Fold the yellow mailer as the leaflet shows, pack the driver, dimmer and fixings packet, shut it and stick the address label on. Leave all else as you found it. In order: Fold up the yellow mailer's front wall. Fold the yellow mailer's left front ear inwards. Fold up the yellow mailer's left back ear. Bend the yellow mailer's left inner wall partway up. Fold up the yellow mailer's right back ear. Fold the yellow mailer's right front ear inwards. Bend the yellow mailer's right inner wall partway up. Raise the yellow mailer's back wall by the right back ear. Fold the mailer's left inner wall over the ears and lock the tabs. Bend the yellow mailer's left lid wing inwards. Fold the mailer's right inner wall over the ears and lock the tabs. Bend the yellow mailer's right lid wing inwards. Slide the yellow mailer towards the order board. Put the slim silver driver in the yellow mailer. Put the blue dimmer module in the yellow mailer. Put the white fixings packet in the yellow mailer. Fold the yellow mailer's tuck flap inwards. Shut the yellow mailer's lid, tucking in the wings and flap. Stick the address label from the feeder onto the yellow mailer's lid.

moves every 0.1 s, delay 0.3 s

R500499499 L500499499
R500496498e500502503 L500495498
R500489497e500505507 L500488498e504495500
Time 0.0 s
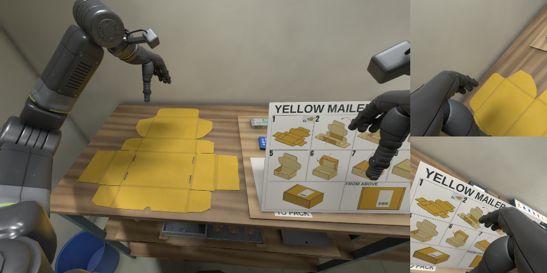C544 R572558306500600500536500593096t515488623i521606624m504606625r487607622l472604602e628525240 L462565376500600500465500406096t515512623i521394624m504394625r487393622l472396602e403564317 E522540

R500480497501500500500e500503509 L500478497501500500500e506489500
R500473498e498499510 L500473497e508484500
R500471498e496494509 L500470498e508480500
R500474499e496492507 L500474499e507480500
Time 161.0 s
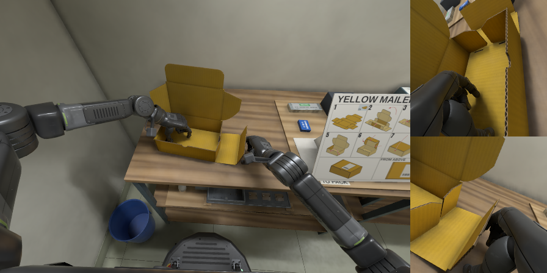C551 R539638345467591525507476597039t515510624i515584626m506543574r490540566l478539560e603618251 L475640364501600501405501469038t516490624i515418625m506457573r490460565l479461558e401564307 E502550

R492498500512507500500i501498499
R489497500512511500500
R488494500509513500500
R488491501506511500500
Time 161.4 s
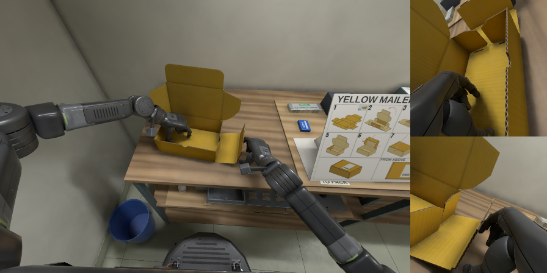C551 R538637345468585541511460591039t515510624i515584626m506543574r490540566l478539560e600622244 L475641364501600501405501469038t516490624i515418625m506457573r490460565l479461558e401564307 E502550

R486486503502505498500
R483482505498499497500i501499501
R480480507496496496500i501498501
R478482507496496497500t502500500
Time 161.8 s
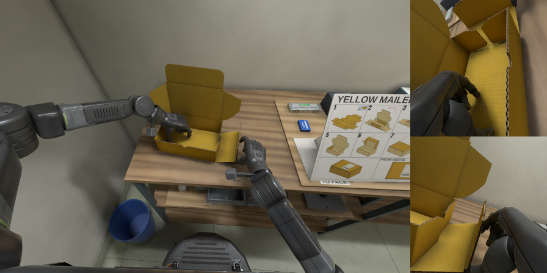C551 R534634345476580555525450583038t514510624i515584625m506543574r490540566l478539560e584629235 L475641364501600501405501469038t516490624i515418625m506457573r490460565l479461558e402564308 E502550

R484489505498497498500
hold
Rt502500500
R499501502
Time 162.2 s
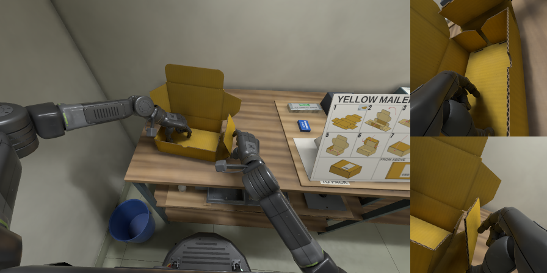C551 R527626346477583551519452586038t514510624i515583626m506543574r490540566l478539560e579630243 L475641364501600501405501469038t516490624i515418625m506457573r490460565l479461558e402564307 E502550

hold
Rt502499500
R499501502499500500500
R494498503498500500500i500498500
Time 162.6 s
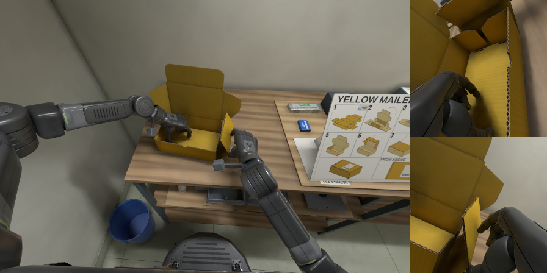C551 R526626346477583551518452586038t515510624i515584626m506543574r490540566l478539560e578630245 L475641364501600501405501469038t516490624i515418625m506457573r490460565l479461558e402564307 E502550

R484494504496500499500
R476492506495497496500e488499527
R473493507493492493500e496494537
R479496507494489492500i500500499e504493533
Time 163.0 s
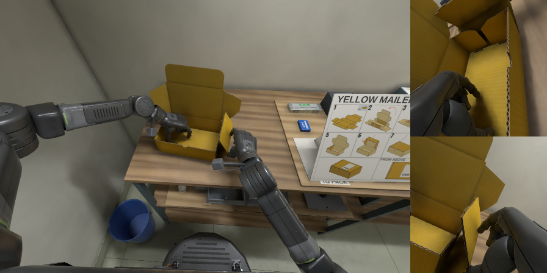C551 R525625346477583551518453586039t515510624i515583626m506543574r490540566l478539560e577630246 L475641364501600501405501469038t516490624i515418625m506457573r490460565l479461558e402564308 E502550

R487498504498488493500i500501500
R493499502502489494500t501500501
R495499501503489495500
R495500502501489495500
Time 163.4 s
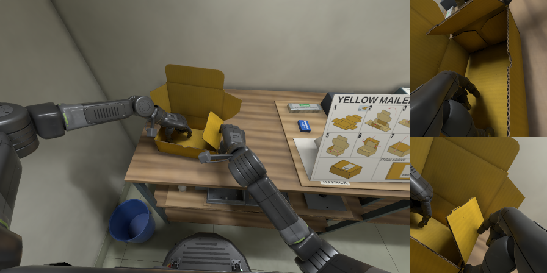C551 R516623348480588542507458591038t515510624i515582625m506543574r490540566l478539560e575629258 L476641364501600501405501469038t516490624i516418625m506457573r490460565l479461558e402564307 E502550

R495502503497488495500
R495503503494488494500t501505500i501494500m500500499r500500499l501500499
R495503503494487494500t501511499i501488499m500500497r500500497l501500497
R494503503493489493500t502517498i502482498
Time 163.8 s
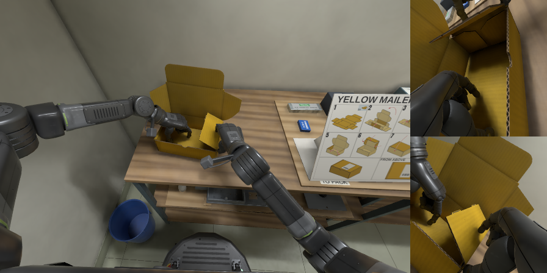C551 R514622348481589541487456589039t514510625i515584625m506543574r490540566l478539560e580627261 L475641364501600501405501469038t516490624i515418625m506457573r490460565l479461558e402564307 E502550

R495503504491492493500t503518498i502482498m500500497r500500497l501500497
R496504504489495493500t503512498i501491499m500500497r500500497l501501497
R495505504488496493500t503509499m500500497
R495505504488497493500t503507499l500500499
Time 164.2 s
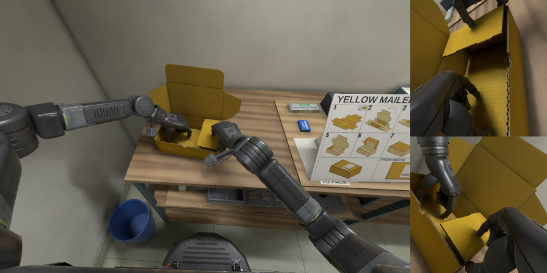C551 R512623348484594531469466589027t513516624i516574625m506543571r490540563l479539557e584622269 L475641364501600501405501469038t516490624i515418625m506457573r490460565l479461558e402564307 E502550

R496505504488499493500t504503500i500501500m500500502r500500502l501500502
R497506503488501493500t504498500i499506501m500500505l501499503
R497506503487501493500t504496500i499508501m500500506l500499503
R498507505487501494500t504500501i499504501r500500502l500500502
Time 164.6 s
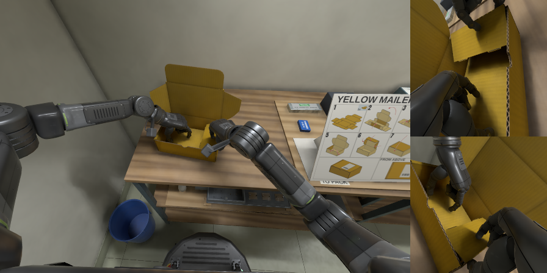C551 R512624348492599515461483591023t511519624i516570624m506543568r490540561l479540555e582619279 L475641364501600501405501469038t516490624i515418625m506457573r490460565l479461558e402564307 E502550

R501509507489502496500t505502501r500500502
R504509508492500498500t504502500i500496500r500500502l500500502
R504508508495497499500t503506500m500500499l500500501
R504507507498494499500t502513499i501491499m500500497r500501499l500500499
